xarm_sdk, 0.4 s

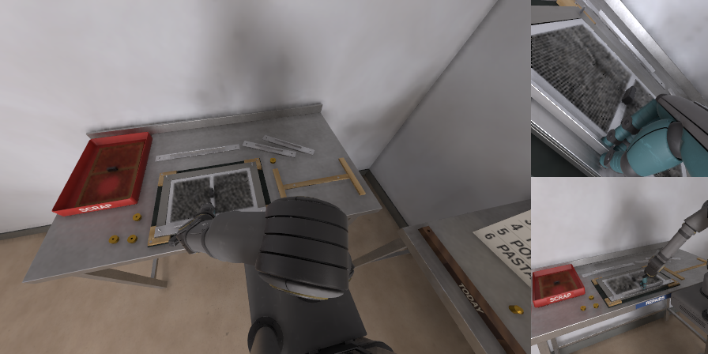R 289 283 30, 6 -1 -100, 99 -9 6, 1, tips 13 30 105, 22 42 106, 5 45 106. Base. Head -12 54. Camera 10 145 629, 57 -12 -81, -20 -98 0
arm.set_servo_cartesian([289.1, 282.8, 29.9, 176.4, 0.1, 85.0])
arm.set_gripper_position(14)
arm.move_thumb(12.7, 29.6, 105.0)
arm.move_index(21.9, 42.5, 105.7)
arm.move_middle(5.2, 44.6, 105.6)
base.move(0.0, 0.0, 0.0)
head.move(-11.6, 54.4)

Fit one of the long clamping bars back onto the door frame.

arm.set_servo_cartesian([306.1, 278.4, 60.6, 176.4, 0.1, 85.0])
arm.set_gripper_position(192)
arm.move_thumb(12.6, 19.9, 104.2)
arm.move_index(20.9, 57.0, 104.7)
arm.move_middle(5.2, 56.1, 105.4)
head.move(-11.7, 54.4)
